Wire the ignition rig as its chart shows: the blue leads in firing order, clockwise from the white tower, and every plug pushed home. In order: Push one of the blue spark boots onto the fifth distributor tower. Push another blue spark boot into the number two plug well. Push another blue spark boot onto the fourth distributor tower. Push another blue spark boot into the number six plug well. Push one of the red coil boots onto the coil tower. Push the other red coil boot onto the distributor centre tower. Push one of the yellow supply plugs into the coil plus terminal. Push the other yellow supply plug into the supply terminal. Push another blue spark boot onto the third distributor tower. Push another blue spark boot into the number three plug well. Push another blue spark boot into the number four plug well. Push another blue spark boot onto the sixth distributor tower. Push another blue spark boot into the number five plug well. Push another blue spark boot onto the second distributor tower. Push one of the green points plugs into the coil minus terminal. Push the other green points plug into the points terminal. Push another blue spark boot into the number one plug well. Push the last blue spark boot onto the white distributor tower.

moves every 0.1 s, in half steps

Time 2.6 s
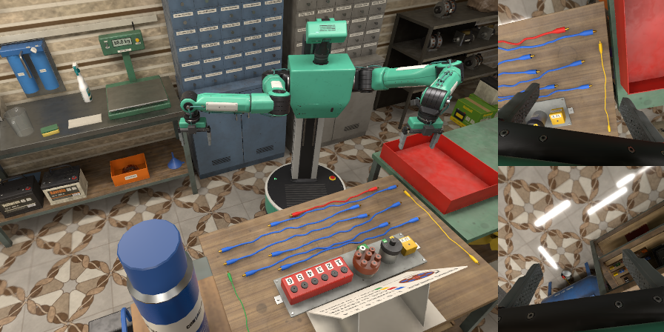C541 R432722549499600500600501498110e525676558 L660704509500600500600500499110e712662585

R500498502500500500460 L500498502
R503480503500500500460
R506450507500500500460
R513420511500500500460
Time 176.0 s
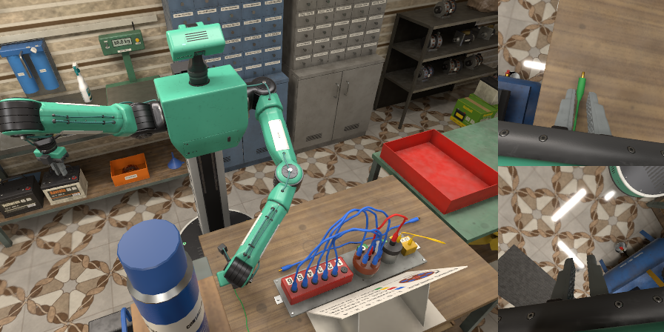C541 R295725507500600500599500483017e338616445 L475773412482587546593500537017e528700466

L494528520500502500500
L498522511
L499516506
L501510504
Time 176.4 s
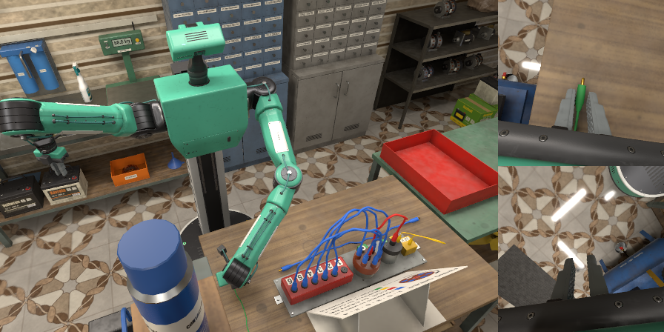C541 R295725507500600500599500483017e338616445 L473779416482587547593500536017e528703467

L500506502
L500504502e489496496
hold
hold
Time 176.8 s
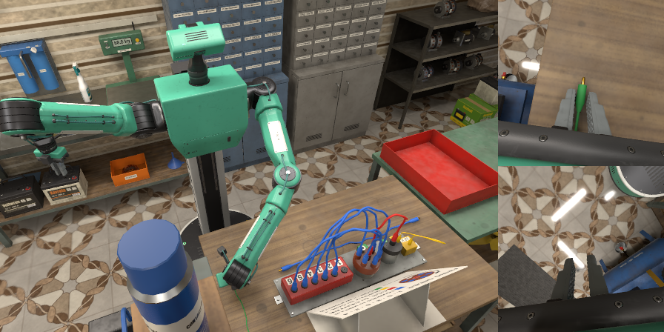C541 R295725507500600500599500483017e338616445 L473780415482587547593500536017e527702467

hold
L500500502500500502484
hold
L501500504
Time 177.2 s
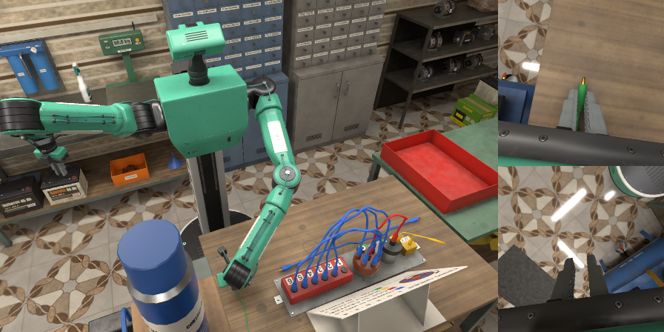C541 R295725507500600500599500483017e338616445 L473780415482586547593500536010e527703467

hold
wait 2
L506472509498500498500
L514440517496500499500
L531414530494500499500
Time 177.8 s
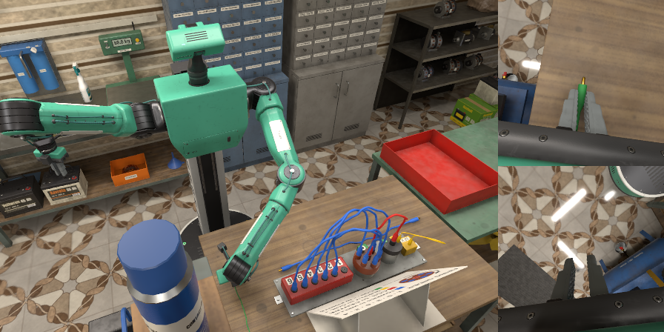C541 R295725507500600500599500483017e338616445 L474777416483587546593500536010e533700467

L547406545491500498500e602450518
L560406554487498495500e611444526
L567410559484498493500e611442538
L571416560482496492500e607444547
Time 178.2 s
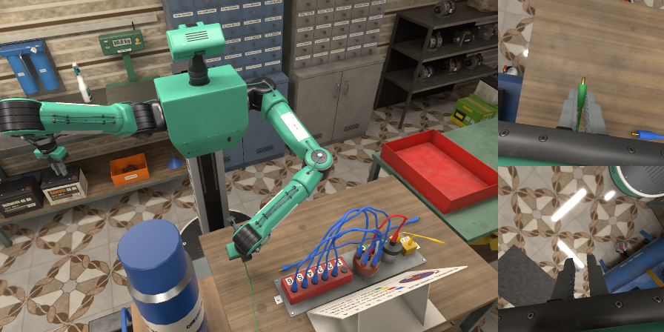C541 R295725507500600500599500483017e338616445 L486756427486592536593500536010e557689473

L575420559477494491500e600440553
L579422558475492489500
L583422557475490487500
L587426556473488488500
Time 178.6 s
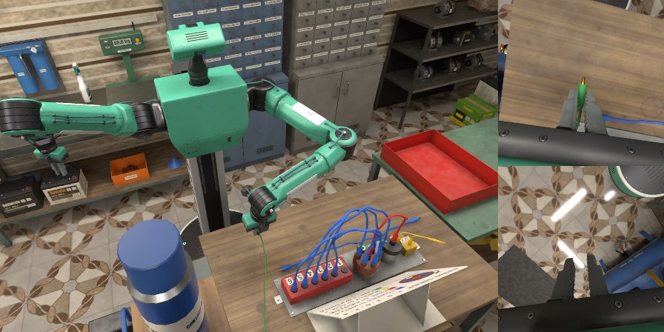C541 R295725507500600500599500483017e338616445 L502739439492598518591500541010e578676487

L588426554472486486500
L588426554472484486500
L590426551474482483500
L594428550473482481500e557452596
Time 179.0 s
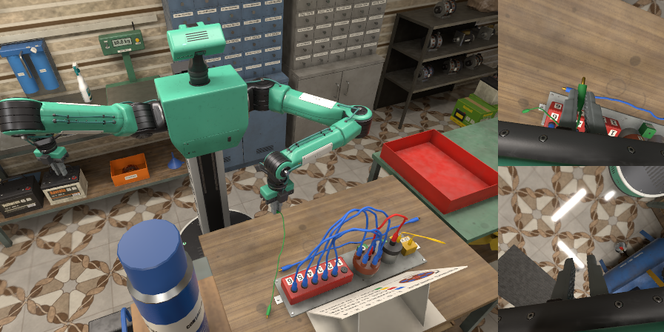C541 R295725507500600500599500483017e338616444 L517726448499600499587501550010e594666506

L597430550473482481500e550456601
L601432547473480481500e545462609
L604434544473480480500
L610438541474480475500
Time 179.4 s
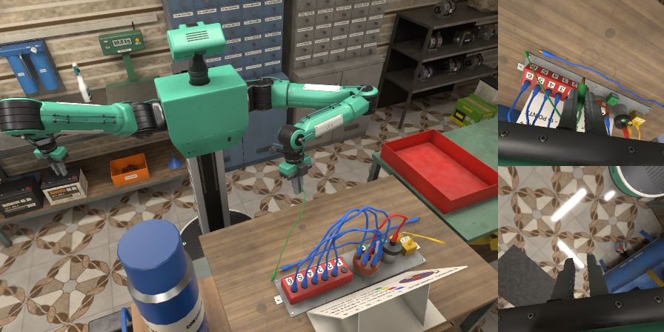C541 R295725507500600500599500483017e338616444 L541710459516596478578501563010e604658529

L615444535473478473500
L621454526473478473500
L627466516471478472500
L630488501472476467500
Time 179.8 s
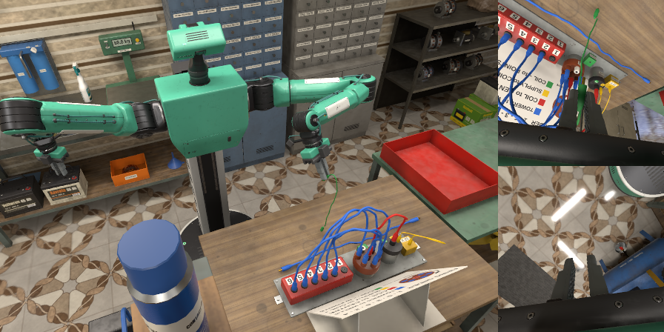C541 R295725507500600500599500483017e338616444 L562701465535587466569501573010e608659552

L628506487474476467500e501518551
L620526469476478468500e501516524
L611544456479480470500e502520500
L597560449484482475500e500520471
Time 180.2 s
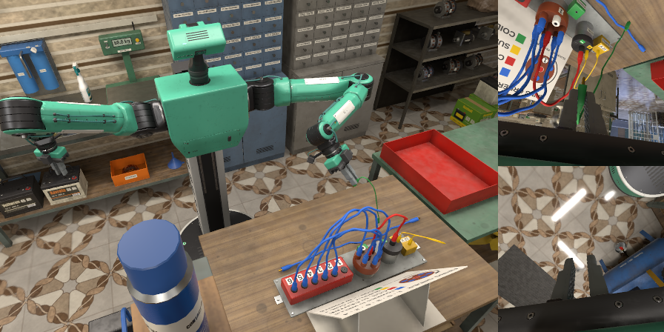C541 R296725507500600500599500483017e338616444 L592705459562567460554500584010e608663559

L586568444487484480500e500524455
L576576439490488484500
L568582437493490485500
L560586437493492487500
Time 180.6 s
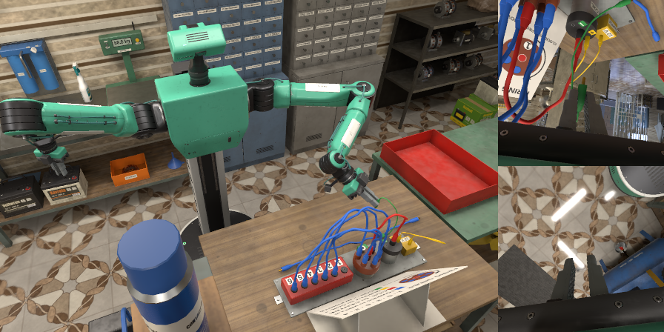C541 R296725507500600500599500483017e339617444 L609720447574556462545500589010e608669549

L550588439496494491500
L539584446497496495500e487528433
L529576455497496497500
L517566467
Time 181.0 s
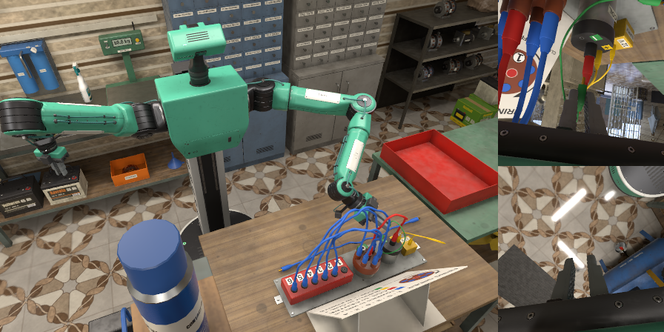C541 R296724507500600500599500483017e338617444 L617735437578551464542500591010e605675536

L510558479
L504534491
L500512498
hold
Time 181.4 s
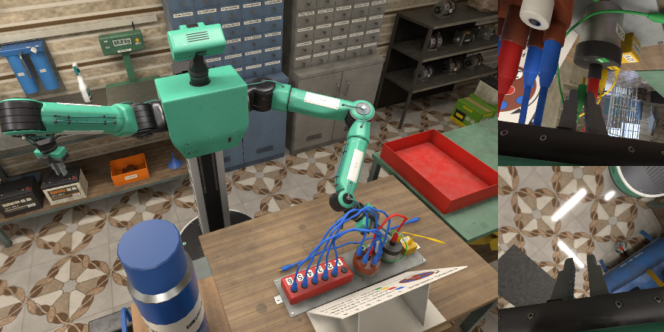C541 R296725507500600500599500483017e338617444 L620745433579550464541500591010e604679532

hold
hold
L500502500
L500506498
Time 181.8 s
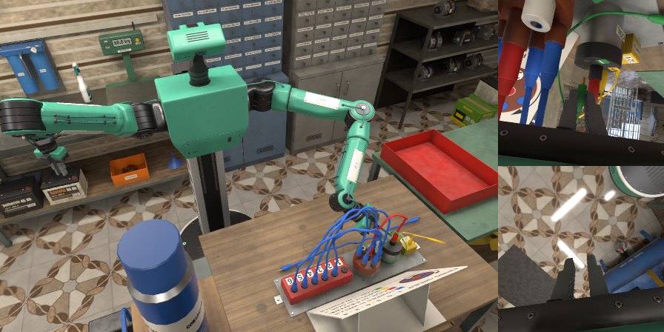C541 R295725507500600500599500483017e338617444 L619745432579550464541500591010e604679532

L500508500
L500510502
L500510502
L500510502
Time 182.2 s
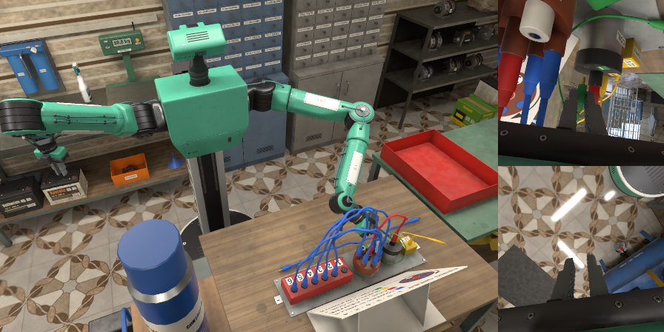C541 R296725507500600500599500483017e338617444 L620748432579550464541500591010e604680531

L500510502
L498510502
L498510502
L500510502
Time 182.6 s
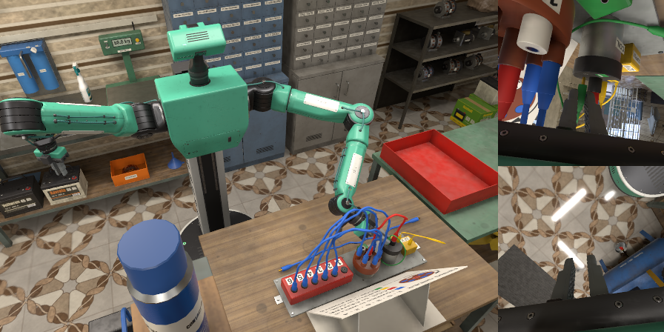C541 R295725507500600500599500483017e338617444 L619750432579550464541500591010e603681530

L500510502
L500510502
L500510502e495502489
L500514500
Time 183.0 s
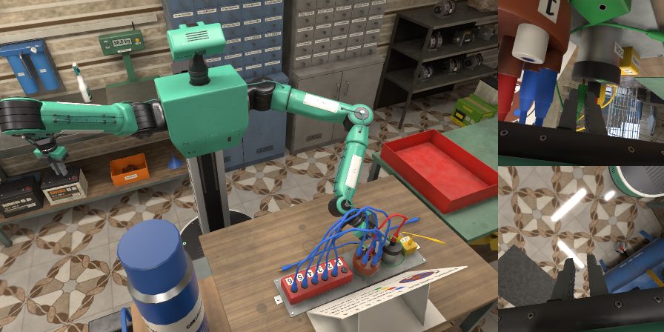C541 R295725507500600500599500483017e338616444 L620752432579550465541500591010e603682530

L500516500500500502500
L500518500
L500520500
L500522500
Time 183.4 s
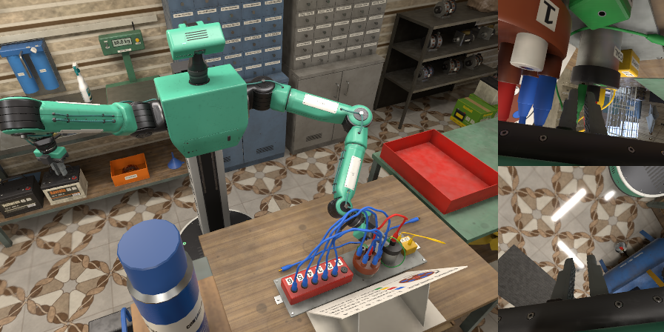C541 R295725507500600500599500483017e338616444 L620753432580549465540500592010e602683529

L502520500
hold
hold
hold
L500508500
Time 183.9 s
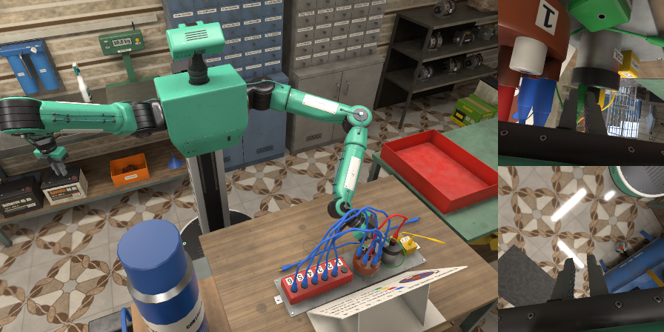C541 R295725507500600500599500483017e338616444 L620754432580549465540500592010e602683528

L500502502501502504510
L500502502501502504506
L498496502
L490486509
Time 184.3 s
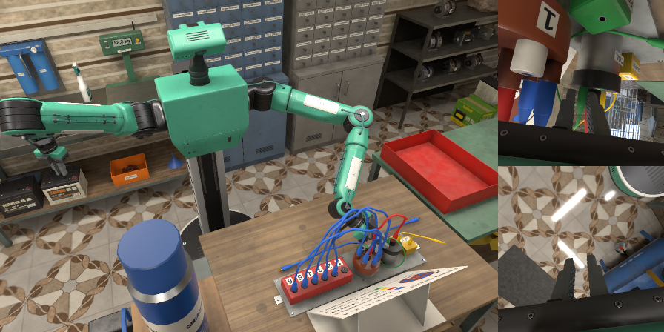C541 R296724507500600500599500483017e338616444 L620755432579551464541500591016e603683529

L478478513
L463466519
L450458524e506480507
L445452527
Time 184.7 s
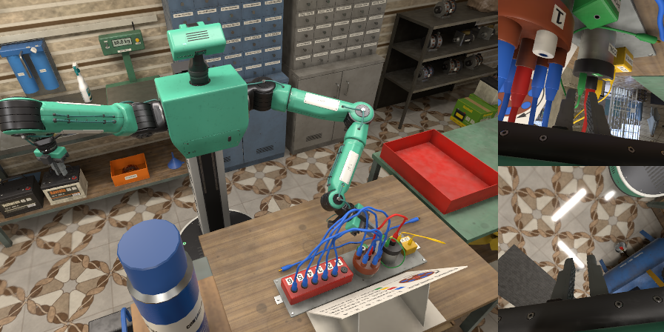C541 R296725507500600500599500483017e338616445 L612748435578551464541501591016e604680531

L449450526
L468450524504508507500
L494452520507520515500
L512468518512532518500
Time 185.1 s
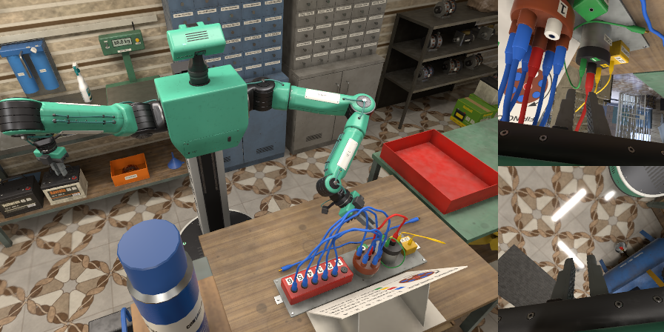C541 R295725507500600500599500483017e338616444 L606737440571557459550500587016e606675539

L518486516515542519500
L520500516515550519500
L520504514514552517500
L520508514516550515500e504474561
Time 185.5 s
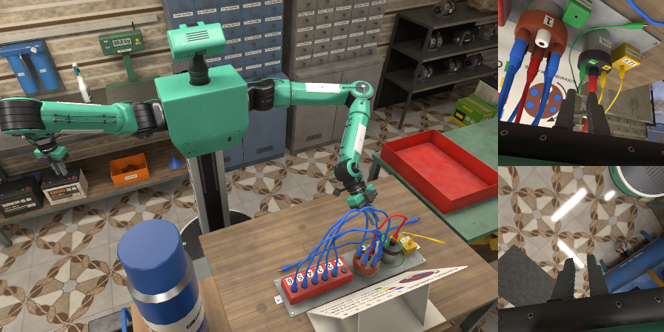C541 R296725507500600500599500483017e338616444 L610738443546570446577500564016e608670556

L520508514518550514500e500478545
L522512516519552512500
L522516517521552510500
L525518519520550508500
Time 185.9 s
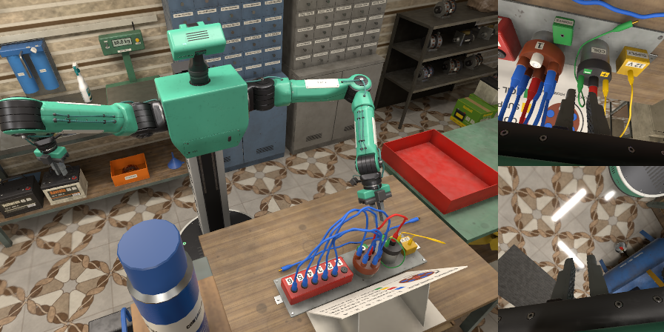C541 R296725507500600500599500483017e338616444 L614740446522580444593500536016e608667564

L524518517520550506500
L522522517521552503500
L520524518523552501500
L520526518522552499500
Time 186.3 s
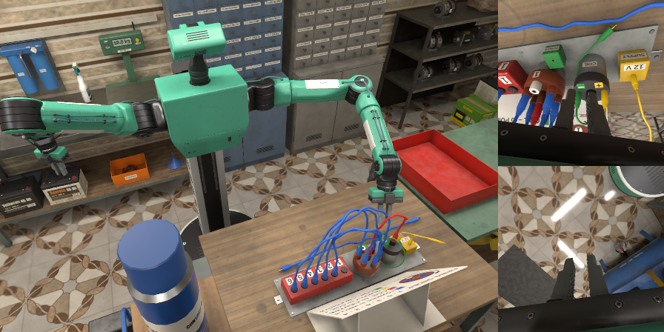C541 R296725507500600500599500483017e338616444 L619745449500589453600500500016e608667562

L521528520520552498500
L521532520520552496500e500502457
L521536520519548494500
L521544520517542492500
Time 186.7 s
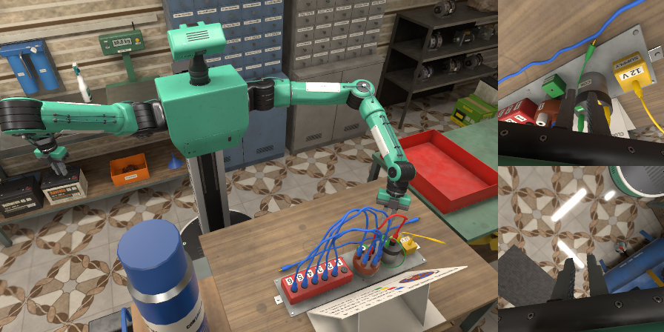C541 R296724507500600500599500483017e338616444 L624753453487595471592500460016e608668554

L521554520513534493500
L516558517507520494500
L509550510503508497500
L503530505
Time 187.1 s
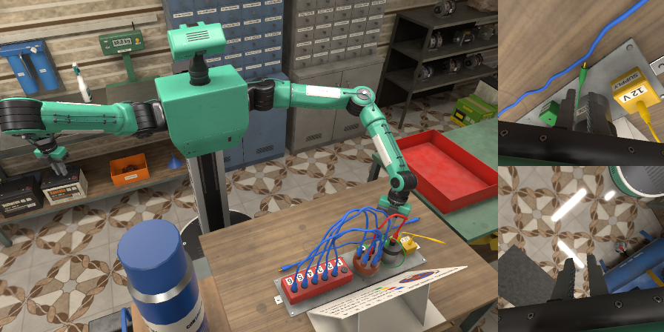C541 R296724507500600500599500483017e338616444 L627765456486597478586500448016e608672549

hold
hold
hold
hold
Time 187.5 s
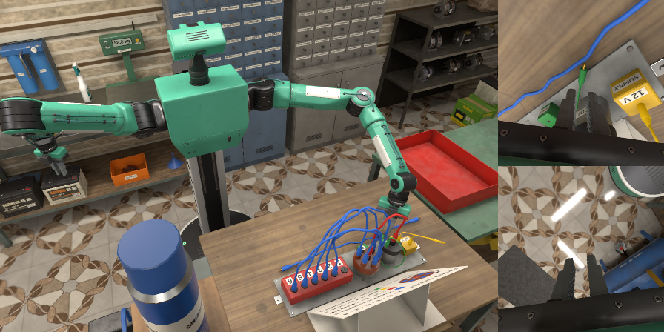C541 R296725507500600500599500483017e338616444 L627765456487597478586500449016e608673548

L500518502
L498536502500498500500
L498544500
L498540498e496514480
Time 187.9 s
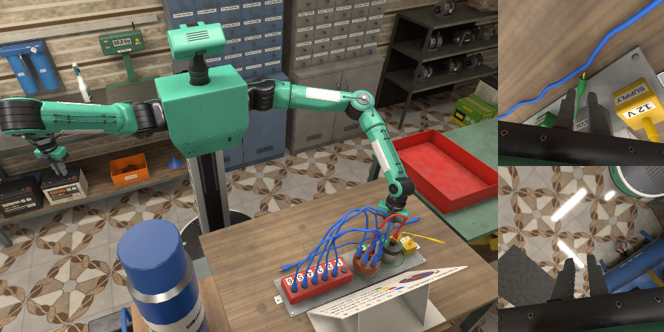C541 R296725507500600500599500483017e338616444 L627772456487597478586500449016e607675546

L498532498e496508480
L498524500
L498516500
L498510500
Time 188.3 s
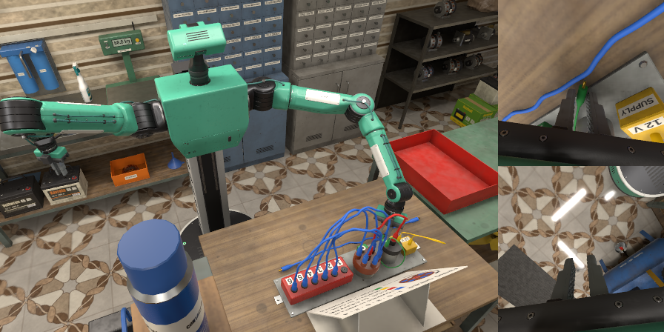C541 R296725507500600500599500483017e338616444 L627778455487597478586500449016e607677543

L500506500
L498506502
L498504502
hold
hold
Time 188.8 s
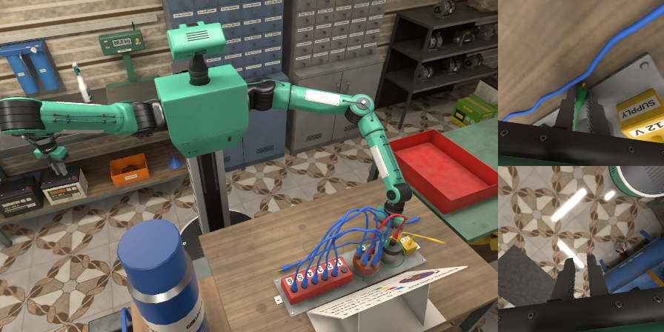C541 R296725507500600500599500483017e338616444 L627779455487597478586500449016e606678543

L498502502500500500484
hold
hold
hold
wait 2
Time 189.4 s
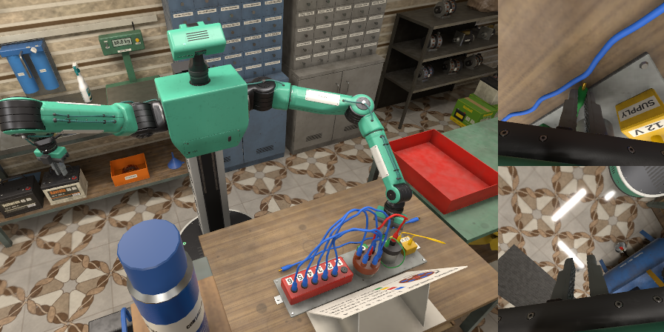C541 R296725507500600500599500483017e338616444 L627779455487597477586500449010e606678543

L494484518500502502500
L487466534500508502500
L480462556500520500500
L474474574500532500500
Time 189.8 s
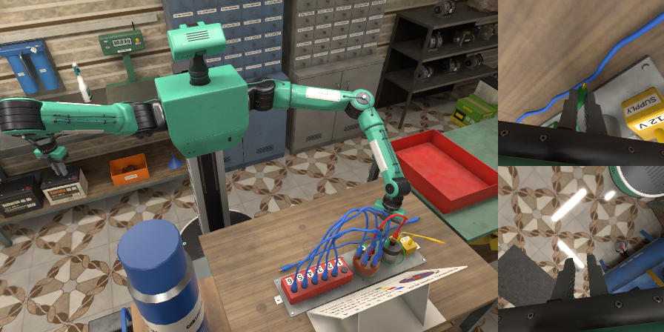C541 R296724507500600500599500483017e338616444 L625774462485597479583500444010e608675551

L474496576500534500500
L475516563500530500500
L483530541500520500500e500504516
L491534523e500502498
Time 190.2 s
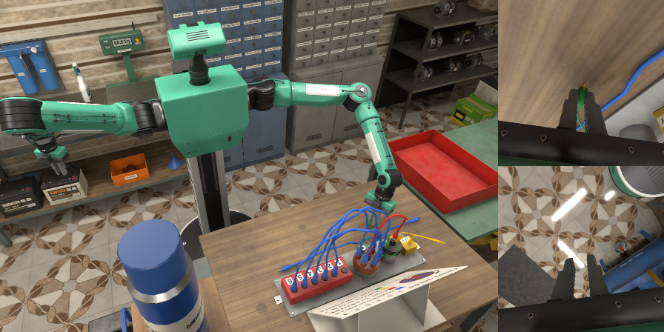C541 R296724507500600500599500483017e338616444 L620775474482597482570500428010e608674560

L496526511500502502500
L497514505
L498508502
L498504502
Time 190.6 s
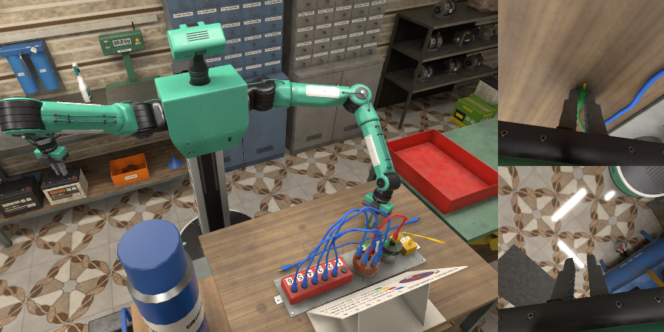C541 R296725507500600500599500483017e338616444 L620781476480596482568500427010e608675559

hold
L498502502500500498510
L498502502500500500508
L500502500
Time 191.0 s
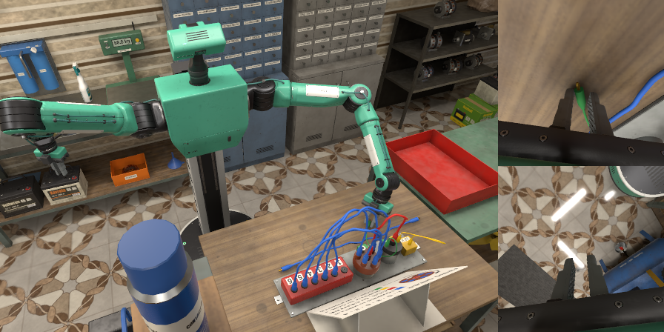C541 R295725507500600500599500483017e338616444 L619781476481597482568500427019e608675559

hold
hold
hold
hold
hold
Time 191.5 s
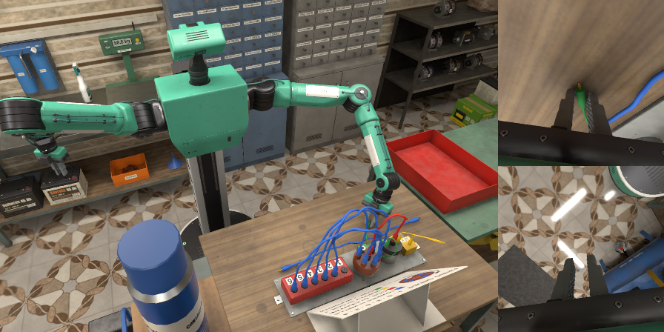C541 R295725507500600500599500483017e338616444 L619781476481596482568500427018e608675559

L500480498506498492507
L497458495515496484500
L492452492525492474500
L490462492532488468500
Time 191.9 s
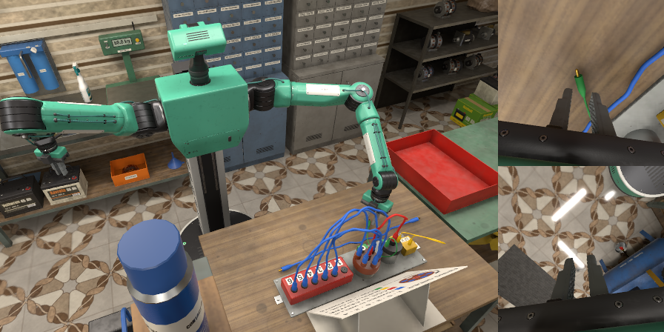C541 R296724507500600500599500483017e338616444 L618774475494600495571500430025e608672558

L490470490536484467500
L491476488536480467500
L493482485538480469500e489488406
L493486485537482471500
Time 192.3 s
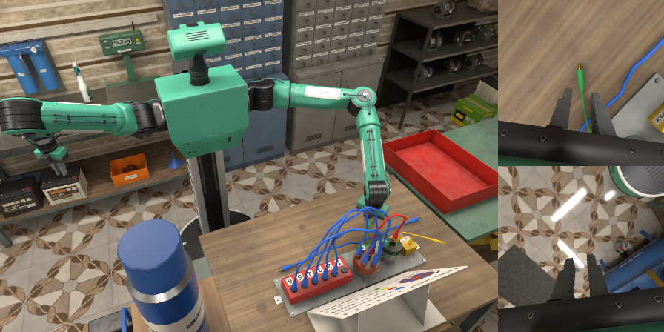C541 R296725507500600500599500483017e338616444 L617769472516596522581500441025e607670543

L493490487533484476500
L492494492530486481500
L493502489522486487500
L495508489512488491500
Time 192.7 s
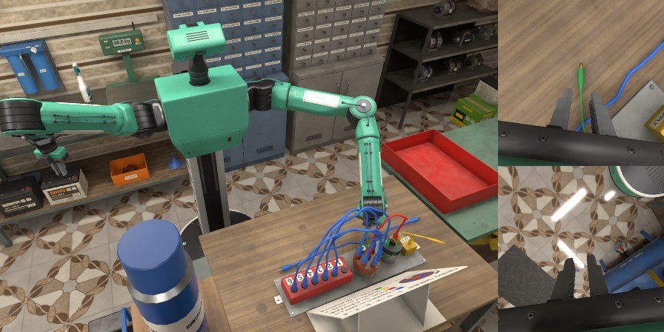C541 R295725507500600500599500483017e338616444 L615769469524588541587500450025e603671526

L499508494507494496500
hold
hold
hold
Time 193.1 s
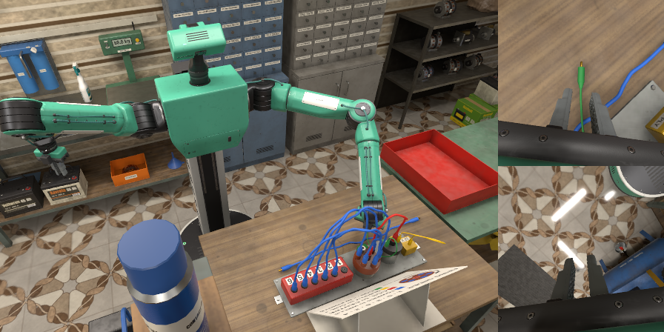C541 R296725507500600500599500483017e338616444 L615770468524587544587501451025e602672522

L509510521498492500492
L519520537498486500500
L520528541500482500500
L513530530500484500500
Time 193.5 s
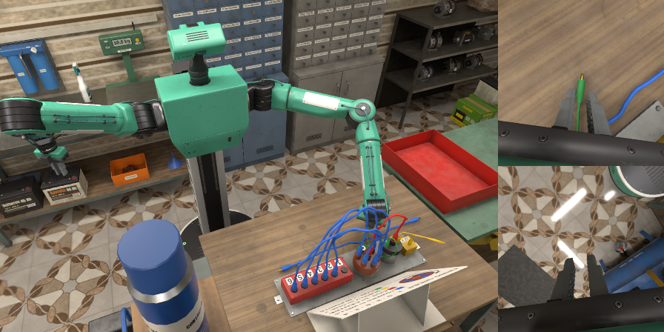C541 R296725507500600500599500483017e338616444 L618773474520587545591500459017e603674526

L506530519500490500500
L505524511e496508493
L499516506
L498510502
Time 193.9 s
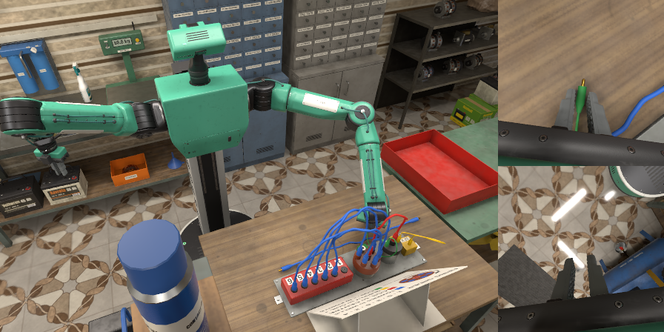C541 R296725507500600500599500483017e338616444 L619779476518587546593500463017e602676525

L498508500
L500506500
L500504502
hold
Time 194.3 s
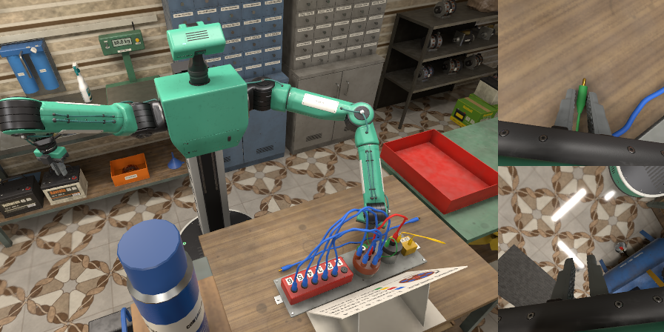C541 R295725507500600500599500483017e338616444 L619780476518587546593500463017e602677525

L500504502500500500483
hold
hold
hold
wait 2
